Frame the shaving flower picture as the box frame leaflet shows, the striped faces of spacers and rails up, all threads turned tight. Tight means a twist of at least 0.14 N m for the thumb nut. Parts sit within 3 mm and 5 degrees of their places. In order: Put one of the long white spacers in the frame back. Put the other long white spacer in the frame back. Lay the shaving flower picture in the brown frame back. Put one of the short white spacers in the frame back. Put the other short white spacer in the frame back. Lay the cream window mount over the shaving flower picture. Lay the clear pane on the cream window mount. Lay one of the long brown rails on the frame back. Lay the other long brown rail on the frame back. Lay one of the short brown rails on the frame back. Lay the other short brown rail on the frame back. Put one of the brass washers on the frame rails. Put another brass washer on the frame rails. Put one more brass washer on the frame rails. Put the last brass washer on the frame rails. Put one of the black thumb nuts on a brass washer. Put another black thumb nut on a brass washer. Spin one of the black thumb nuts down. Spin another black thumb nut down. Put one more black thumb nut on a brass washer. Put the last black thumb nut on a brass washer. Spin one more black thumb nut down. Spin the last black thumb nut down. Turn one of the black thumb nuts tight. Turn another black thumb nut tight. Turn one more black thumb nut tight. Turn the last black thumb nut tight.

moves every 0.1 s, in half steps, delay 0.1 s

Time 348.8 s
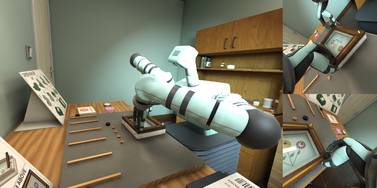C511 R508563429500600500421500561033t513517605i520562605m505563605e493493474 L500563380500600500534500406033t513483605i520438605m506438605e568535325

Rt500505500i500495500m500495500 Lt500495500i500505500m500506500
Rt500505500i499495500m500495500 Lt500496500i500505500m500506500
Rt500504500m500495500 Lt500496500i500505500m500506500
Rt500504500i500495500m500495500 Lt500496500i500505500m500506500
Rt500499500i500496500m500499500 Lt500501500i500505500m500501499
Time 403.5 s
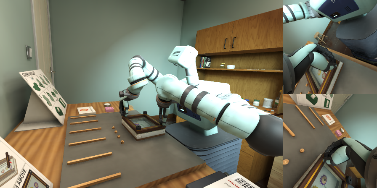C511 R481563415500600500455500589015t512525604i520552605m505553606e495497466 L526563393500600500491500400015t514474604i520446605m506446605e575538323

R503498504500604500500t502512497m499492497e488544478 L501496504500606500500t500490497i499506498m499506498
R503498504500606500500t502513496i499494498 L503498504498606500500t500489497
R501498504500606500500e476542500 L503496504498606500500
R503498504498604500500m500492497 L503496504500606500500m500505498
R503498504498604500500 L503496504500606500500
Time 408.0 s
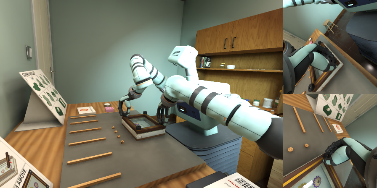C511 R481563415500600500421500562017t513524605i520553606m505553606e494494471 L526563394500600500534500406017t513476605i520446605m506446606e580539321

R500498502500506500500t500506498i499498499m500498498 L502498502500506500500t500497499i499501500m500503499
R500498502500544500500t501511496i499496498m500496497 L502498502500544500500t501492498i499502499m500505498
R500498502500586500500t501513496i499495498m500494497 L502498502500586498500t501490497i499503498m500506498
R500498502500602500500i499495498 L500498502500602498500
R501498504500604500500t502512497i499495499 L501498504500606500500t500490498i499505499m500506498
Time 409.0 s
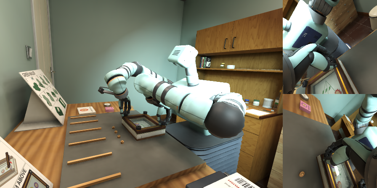C511 R481563415499600500561501580015t512526604i520553606m505553605e489509464 L526563394499600500406499465015t513475604i520447605m505447605e552529336

R503500504500604498500 L503496504500606498500
R501498504498604500500 L503496504500606500500
R501498504498606500500 L502498502500606500500
R502498502498606500500 L502496502500606500500
R502498502498606498500 L502496502500606500500
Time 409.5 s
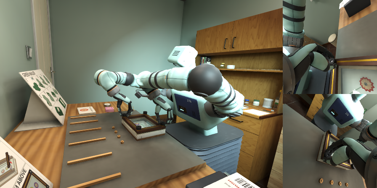C511 R481563415499600501600501491015t512526604i520552605m505553605e476526484 L526563394500600500420500561015t513475604i520447605m505447605e546506351

R500498502498606498500 L502498500500606500500
R500498502498598500500t502509498i499495499m500495499 L502498500500598500500t500491498i500504499m500504499
R502496500498562500500t501503499i500498499m500498499 L502496502500560500500t500497500i500501500m500501500
Rt500499500i500501500m500500499 Lt500501500i500499500m500499500
R500498500t500498500m500501500 L502498500502502500500i499499500m500499500
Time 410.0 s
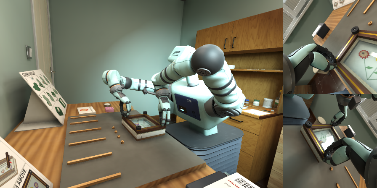C511 R481563415501600500572500431016t512525604i521553606m506554605e473533500 L526563394500600499476501597017t514475605i520446606m505446605e549496355

R502498502498492500500t500498500i500502500m500502500 L502498500502492500500t500502500i500498500m500498500
R502498502498456502500t500497500i500502500m500502500 L502498500500454500500t500502500i500497500m500498500
R502498500500416502500t500494500i500507500m500505500 L502498502500416500500t500506500i500494500m500494500
R502498498500396502500t501493500i499508500m500508500 L502498500500398500500t500507500i500493500m500493500
R504496497500394500500 L502498498500394500500t499506500e487572460
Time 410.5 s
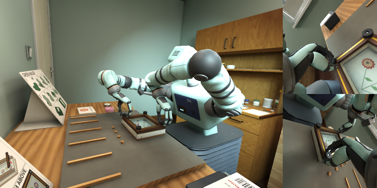C511 R481563416500600500597500477028t512519604i521560606m506560605e475528488 L526563394500600500429500571028t513481605i520440606m505441605e547503353

R506496499500394502500m500503500 L504498499500396500500
R506496501500394502500 L504498501500396500500
R504496501500394502500m500499500 L502498502498396502500
R502496502500394502500m500499500 L502498500498394500500
R502496502500394502500i500499500 L502498502500394500500
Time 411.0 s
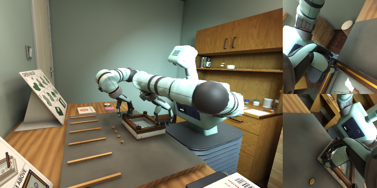C511 R481563415501600499571500570034t513516604i520563606m506563605e486512466 L526563394500600500403500477034t513484605i520437606m505438605e550526338

R503496504499394504500 L502498502500396500500
R503496506499392504500 L502498502500394500500
R503498506500394502500 L503498504500394500500
R501498504502394502500 L503498504500394498500
R500496502500394502500 L502498502500394498500
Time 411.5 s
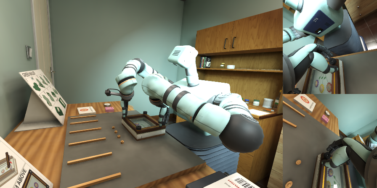C511 R481563415500600499487501599034t513516604i520562606m506563605e494501462 L526563394499600500458499409034t513484605i520437606m505438605e562540328

R500496502500396500500 L500498502500394500500
R503498504500402500500e485486541 L501496504500402500500
R503496504498440500500 L501496504502440500500
hold
R500498500500500500500 Le502496500
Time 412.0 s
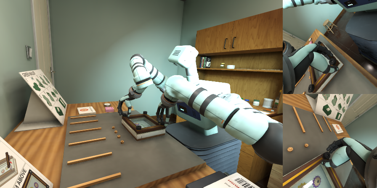C511 R481563416500600500421500561034t513516604i520562606m506563605e494494471 L526563394500600500534500406034t513484605i520437606m505438605e579542322

hold
hold
hold
hold
R501498504t500505500i500494500m500495500 Lt500493500i500506500m500505500
hold
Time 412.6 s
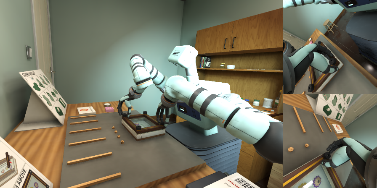C511 R481563415500600500422500562034t513516604i520562606m506563605e494494471 L526563394500600500534500406034t513484605i520437606m505438605e580541321

Ri500494500m500495500 Lt500493500i500506500m500505500
Rt500504500i500493500m500495500 Lt500494500i500507500m500505500
Rt500504500i500493500m500495500 Lt500495500i500506500m500505500
Ri500493500m500495500 Lt500494500i500507500m500505500
Rt500504500i500498499m500495500 Lt500499499i500502499m500506499
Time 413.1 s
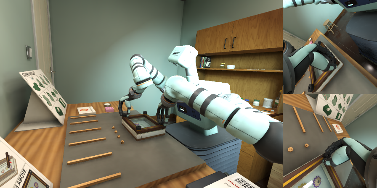C511 R481563415500600500422500562020t513522604i520554606m506555605e494494471 L526563393500600500533500406018t513476605i520446606m505445606e580541321

Rt500499500m500495500 Lt500495498i499504498m500501499
R500498502t500502499i499495498m500499499 Lt501490497i499506498m500503498
Rt500507498i499492498m500497498 Lt501486496i499507498m500504498
Rt501510497i499492498
Rt501509498i499493499
Li498507498
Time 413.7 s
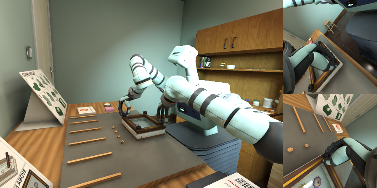C511 R481563415500600500422500562015t513524604i521551606m506552605e494494471 L526563393500600500534500406015t513475605i521448606m505447605e580541321

Lt501487496m500505498
Rm499497499
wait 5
R503496504500524500500 L503496504498524500500
R501498504500566500500 L503496504498566500500
R500498502500594498500 L500496502500596500500
R500498502500604498500 L500496502500604498500t501487496i499508497
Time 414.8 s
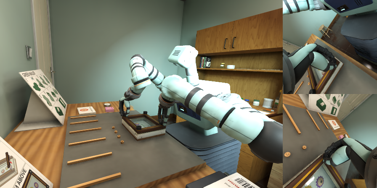C511 R481563416500600500438500579015t512524604i521550606m505552605e495496467 L526563394500600499511499401015t513474604i520447606m506447605e575542323

R501498504500606500500t503510497i498493497m500496498 L501496504500606500500i499509497
R501498504500606500500t503512497i498492497m500495498 L501496504500606500500
R500498502500604500500t504512497 L501496504500606500500
R500498502500604500500 L501496504500606500500
R503498504500606500500e449562535 L502496502500604502500
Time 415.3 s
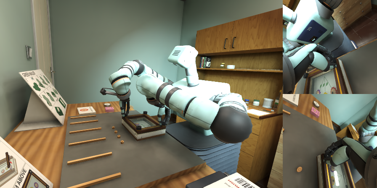C511 R481563415500600500534500594015t511524604i520550606m505552605e493505461 L526563394500600500421500438015t513474604i521447606m506447605e556534333

R503498506500606500500 L502496502500606502500
R501498506500606500500 L503496504498606500500
R501498504498606500500 L503496504498606500500
R501498504498606500500 L503496504500606500500
R501498504498606498500 L502496502502606500500
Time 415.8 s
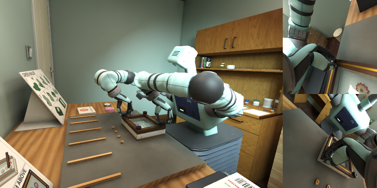C511 R481563415499600500598500522015t512524604i520551606m505552605e479521477 L526563394500600499406500534015t513475604i521448605m506447605e546513347

R501498504498606498500 L502496502502606500500
R500498502498606500500 L502496502500606500500
R500496502498582500500t502506499i499496499m500497499 L502496502500580500500t500493498i499504499m500503499
R500496502498538498500t500499500i500499500m500499500 L504496501500536500500t499500500i500501500m500499500
R500498500498510500500t500499500i500501500m500501500 Lt499501500i500499500
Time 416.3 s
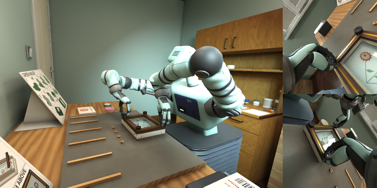C511 R481563416500600501573500432015t512524604i521551606m505553605e473533500 L526563394500600499474501597015t514475605i521447606m506448605e549496355

Rt500498500i500501500m500501500 Lt499501500i500499500m500498500
Rt500498500i499502500m500502500 Lt499501500i500498500m500497500
Rt500497500i499502500m500503500 Lt499502500i500497500m500497500
Rt501492500i500512499m500508500 Lt499508499i500491499m500492500
Rt501494500i500512498 L502498500500502500500
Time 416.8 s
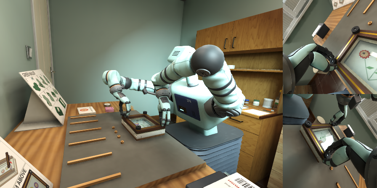C511 R481563416500600500572500431022t511521604i520555607m505556606e473533500 L526563394500600499475501597022t513478605i521444606m506444605e549496355

Ri500509498 Lt500505500i499494500
Ri499502499
Ri500498500
hold
R504496499
R506496499 L504498499
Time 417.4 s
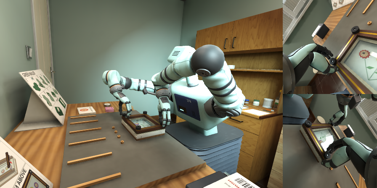C511 R481563416500600500572500431034t512516604i520563605m505562606e473533500 L526563394500600499476501597035t513485605i520437606m506438605e549496355

hold
hold
hold
L500484502
L500472502500504500500t500502500i500498500m500498501
L494472503500516500500t500507500i500493500m500492501
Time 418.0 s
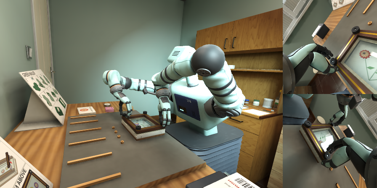C511 R481563415500600500572500431034t512516604i520562605m505562606e473533500 L526562394500600499476501597035t513485605i520437606m506438605e550495355

L487478504500528500500t500512500i500488500m500487500
L479488506500536500500
L477494508500542500500
L477500508502544500500
L479502508502540502500
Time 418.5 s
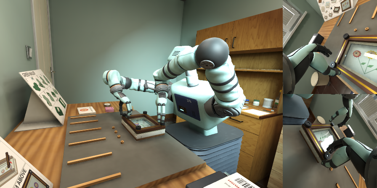C511 R481563415500600500572500431034t512516604i520562605m505562606e473533500 L522558395501600499504501600058t513496605i520426606m506425605e553490357

L485506507500532502500i500499500
L489506504500524502500
L494504503500512500500
L500500502500504500500
hold
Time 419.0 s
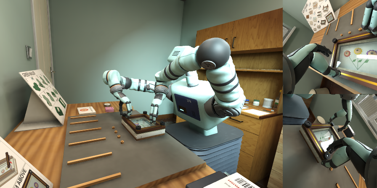C511 R481563415500600500572500431034t512516604i520562605m505562606e473533500 L517560397500600500530500595060t513497605i520424606m506424605e553491356

hold
L502508500
L502520500
L502520500
L502512500
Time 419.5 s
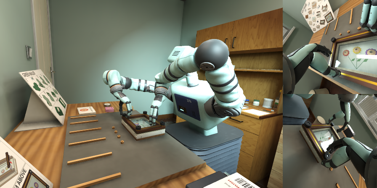C511 R481563415500600500572500431034t512516604i520562605m505562606e473533500 L517562397500600500531500595060t513497605i520424606m506424605e552492356

L502508500
L502512500
hold
hold
R498498498500452500500i500501500 Lt500501500
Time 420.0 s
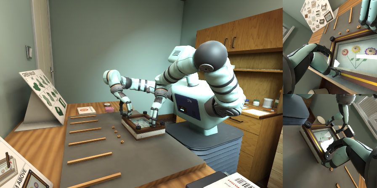C511 R482563416500600500572500431034t512516604i520562605m505562606e473533500 L517564397500600500530500595060t513497605i520424606m506424605e551493356

R500498500500404500500t500501500i500500501 Lm500500501
R502498498500390500500 Li500501499
R502494498500388502500i500499500 Lt500501499
R502494500500388502500
R502494500500388502500 L504512499m500499502
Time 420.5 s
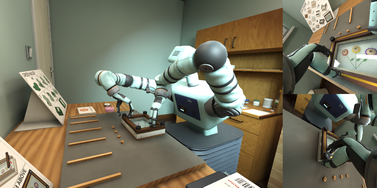C511 R481563416500600499600500502034t512516604i520563606m505562606e476525482 L517564397500600500530500595060t512498604i520425605m505425604e551493356

R502494500500388502500 Li500499501
R502494502500388502500 Lt500499501
R502494502500388502500
R500494502500388502500 L502512500t500499501
R500496502500388502500
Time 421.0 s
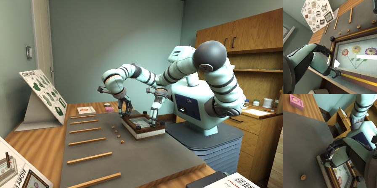C511 R481563416501600499537501593033t512516604i520562605m505562606e493505462 L517564397500600499531501595061t513498604i520424606m506425605e551493356

R500496502501394504500t500502500i500498500m501497500
R500496500500436502500t500505500i500495500m501495500 Lt500499500m499498502
R500496500500480500500m500494500
Rt500504500i500495500m500494500
Rt500504500i500495500m500494500
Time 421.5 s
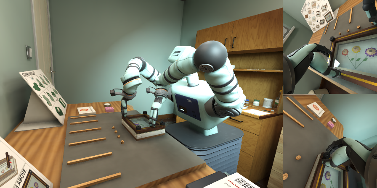C511 R481562416500600499476501597025t512521604i520558605m505557606e495499463 L517564397500600499531501595060t513497604i520424606m505425605e551493356

Rt500504500i500495500m500494500
Rt500504500i500495500m500494500
Rt500499500i500495500m500499499 Lm500498502
Rt500503499i499499499m500497498
Rt501511497i499496498m499494497 Lm500498502
R502498498500506500500t502516495i498494497m499492496
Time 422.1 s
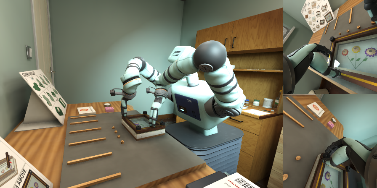C511 R481562416500600499477501597017t512523604i520553605m506553605e495499463 L517563397500600499531501595060t513497604i520424606m505425605e551493357

R502498500500544500500t501512497i499495499m500493498
R500498500502586500500m500493497 Lt501499501
R500498500502604500500t502511497i499494499
R500498500500606500500t503513496i499493498m499492497 Lm500497502
R500498500500606500500t503515495m499491496e452558529
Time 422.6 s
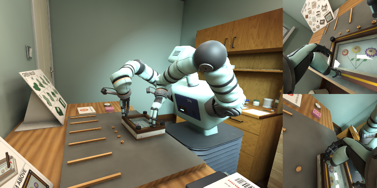C511 R481562416500600500540500592015t511525604i520552605m505552605e491507462 L517563397500600499531501595060t513497605i520424606m505425605e551493356

R500498502500604500500t504516495i498492497 Lt500499500e490518492
R500498502500606500500 Lm500497501
R502498500500606498500
R500498500500606498500 Lt500499499
R500498500500606500500 Lm500497501
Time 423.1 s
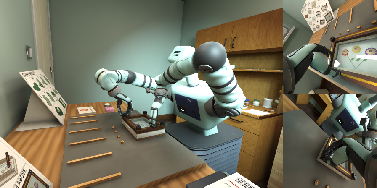C511 R481562416500600500599500515014t511525604i520552605m505552605e477525480 L517563397500600499530501595060t513497605i520424606m505424605e551494356

R502498500498608500500
R502498500498608500500
R500498498500606500500
R500496498498598498500
R500496498498562498500t507514496m500488496
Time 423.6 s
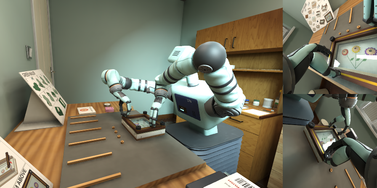C511 R481562416500600501572501431014t510526604i520552605m505553606e473534500 L517564397500600499530501595060t513497604i520424606m505424605e551494356

R500496498498522500500 Lt501500501
hold
Rt510514495m500488494
R500498498t509514496m500489495
Rt504507498i499496499m500495498
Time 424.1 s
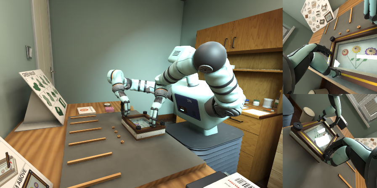C511 R481562416501600499550499414014t509526604i520552605m505553606e473535505 L517563397500600499530501595060t513497605i520424606m505424605e551494356

Rt499500500i500499500m499501501
Rt499499500i500501500m499502501
R502498500t499498500i500501500m500502500
Rt500498500i500502500m500502500
Rt500497500i500503500m500503500
Rt502493500i500508500m500509499
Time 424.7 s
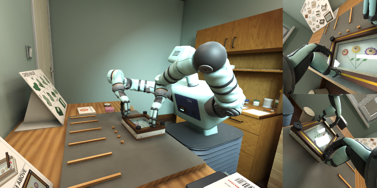C511 R481562416500600499550499414019t508523604i521555605m505556607e473535505 L517563397500600500531500595060t513497605i520424606m505424605e551494356

Rt503494501m500507499
Rt504495501 Lm500498502
hold
Rt502499500m500500499
hold
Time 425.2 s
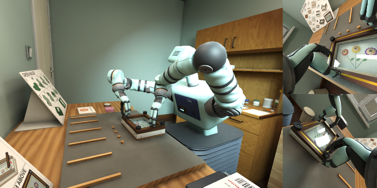C511 R481562416500600499550499414034t512516605i521562605m505563606e473535505 L517563397500600499530501595060t513497605i520424606m505424605e551494356

hold
R500500498
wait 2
R500498498500492500500
R500500498502452500500 Lt500501500m499498502
R502500498502408502500
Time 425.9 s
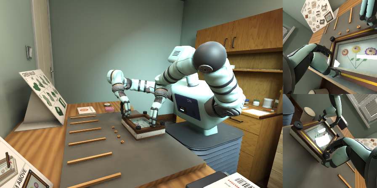C511 R481562416500600499553499415034t512517604i521562605m505563605e473535505 L517563397500600499530501595060t513497605i520424606m505424605e551494356

R503498495500388500500
R504498497500394500500t500503500i499497500m500498501
R504496497500434500500t500505500i499494500m500496501 Lt501501499m500498501
Rt500505500m500496500
Rt500505500i500494500m500494500 Lm500497501
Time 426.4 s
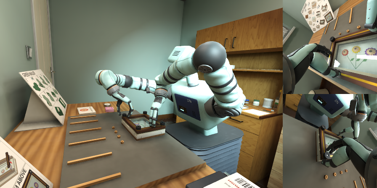C511 R481562415501600499598499482030t513519604i520560605m505561606e475528486 L517563397500600499531501595061t512497604i520424606m505425605e551494356

Rt500504500i500494500m500494500 Lt501500500
Rt500504500i500494500m500495500
Rt500504500i500494500m500494500
Rt500499500i500500499m500494500 Lt501500501m500498502
R500498500500498500500i500500499m500497500
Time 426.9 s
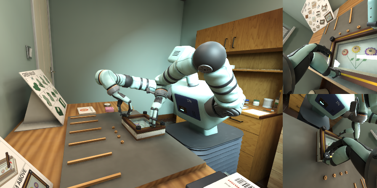C511 R481562415500600500599500483017t513524605i520553606m505553606e475528486 L517564397500600499531501595061t513497604i520424606m505424605e551494356

Rt501508498i499494498m500497498
R500500500500508500500t501515496i499490498m500494496
R500500500500550500500t502519494i498488497m500492495
R500500500500592500500t501512497i499492498m500494498
R498498500500612500500t503514496i498492497m499493497 Lm500497501
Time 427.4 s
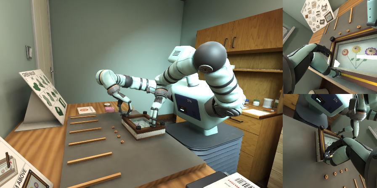C511 R481562415500600500591500459014t510525604i521552606m506552605e473532494 L517563397500600499531501595060t513497605i520424606m505424605e551494356

R500498500500608498500t506515495i498491497m499492497
R500498500498568498500t508517495i497490496m499491496
R500498498498524498500
Rt510516495
Ri498489497
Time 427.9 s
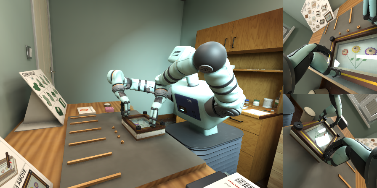C511 R481563416500600500551500414013t508526604i521551605m505552605e473534505 L517563397500600499530501595060t513497605i520424606m505424605e551494356

Rt508513497i499492498m500495498
Rt502504499i499497499m500499499
Rt499500500i499500500m500501500
Rt499499500i499501500m500502500 Lm501498502
Rt500498500i500502500m500502500
Rt501498500i500502499m500503500
Rt502494500i500507499m500506500
Rt503492500i500508499m500508500 Lt500501500
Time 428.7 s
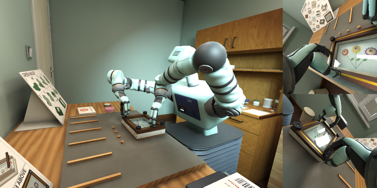C511 R481562416500600499551499414018t507523604i521554606m505554605e473534505 L517563397500600499530501595060t513497605i520424606m506424605e551494356

Rt504494500i500507500
hold
hold
R500498500502452502500t501500500m501501500
R500498500502404502500
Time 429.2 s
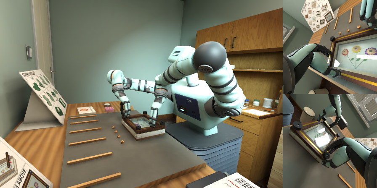C511 R481563416500600500555500417033t512517604i520562605m505562605e473534502 L517563397500600499530501595060t513497605i520424606m506424605e551494356

R501498496500388500500
R503498495500386500500 Lm500498502
R504498497500384500500 Lm500498502
R502498500500394500500t501502500i500497500m500498500 Lm500498501
R502496500500436502500t501504500i500495500m500495500
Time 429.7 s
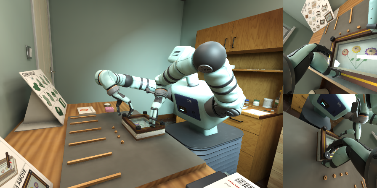C511 R481563416500600499600500498033t512517604i520562605m506562605e476526482 L517563397500600499530501595060t513497605i520424606m506424605e551494356

R502496500500478502500t501504500 Lm499498501
Rt500504500i499495500m500495500
Rt500503500i500495500m500495500
Rt500503500i500495500m500495500
Rt500503500i500495500m500495500
